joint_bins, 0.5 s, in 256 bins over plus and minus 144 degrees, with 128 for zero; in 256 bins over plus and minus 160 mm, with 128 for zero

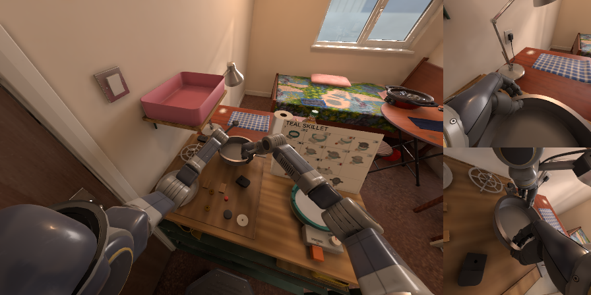R joints 4 62 -61 52 54 -55 -5, 635 52 96, 0 0 -100, 72 70 0, 2, tips 15 37 124, 24 54 125, 6 54 125, -10 40 60, -21 40 55. L joints 9 51 -30 44 -7 -45 83, 773 194 94, 46 -32 -83, -66 -74 -8, 3, tips 15 -41 124, 24 -63 125, 7 -55 126, -10 -40 65, -22 -39 59. Torso joints 610. Base. Camera 116 27 675, 69 21 -70, 30 -96 0

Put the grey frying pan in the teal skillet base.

146 122 125 152 126 118 129 0 128 128 128 128 128 128 128 128 128 128 129 126 128 128 126 124 121 125 146 122 113 135 0 129 120 124 127 132 127 128 132 126 128 128 125 128 128 126 128 128 128 128
